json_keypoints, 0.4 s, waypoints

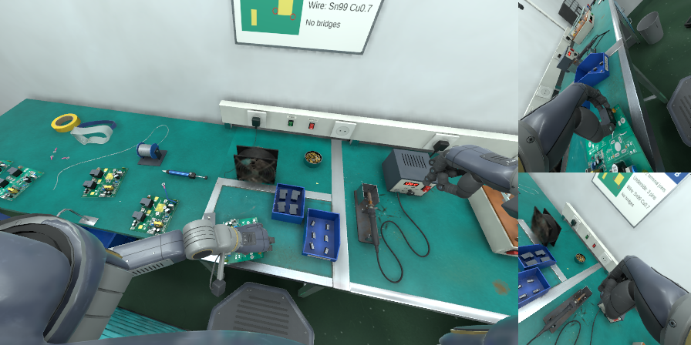R 409 -311 312, 19 9 -98, 89 41 20, 0, tips 21 44 80, 17 46 124, 6 43 74, -10 40 66, -22 39 60. L 280 49 39, 20 -2 -98, -29 95 -8, 29, tips 15 -24 124, 23 -68 125, 5 -68 125, -10 -43 56, -22 -42 51. Base. Head 10 54. Camera 104 12 681, 58 10 -81, 17 -98 0
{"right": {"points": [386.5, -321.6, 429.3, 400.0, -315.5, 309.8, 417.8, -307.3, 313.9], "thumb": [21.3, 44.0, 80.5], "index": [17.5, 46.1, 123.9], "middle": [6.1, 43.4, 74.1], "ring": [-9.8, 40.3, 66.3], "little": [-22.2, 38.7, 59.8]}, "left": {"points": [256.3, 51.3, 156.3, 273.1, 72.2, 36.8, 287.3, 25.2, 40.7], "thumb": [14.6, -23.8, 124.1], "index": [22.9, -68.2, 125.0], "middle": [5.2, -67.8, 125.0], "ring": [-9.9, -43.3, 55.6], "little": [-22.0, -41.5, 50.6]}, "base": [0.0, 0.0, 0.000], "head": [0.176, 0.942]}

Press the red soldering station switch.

{"right": {"thumb": [20.9, 44.3, 80.9], "index": [16.9, 48.0, 124.4], "middle": [6.2, 43.2, 74.5], "ring": [-9.6, 40.2, 67.0], "little": [-22.6, 38.4, 60.4]}, "left": {"points": [257.3, 54.4, 138.8, 275.1, 68.0, 19.7, 284.9, 34.9, 22.4], "thumb": [14.6, -54.8, 113.1], "index": [21.9, -53.2, 120.0], "middle": [5.2, -53.8, 119.0], "ring": [-10.0, -43.5, 55.5], "little": [-21.7, -41.5, 50.5]}, "base": [0.1, 0.0, 0.000]}
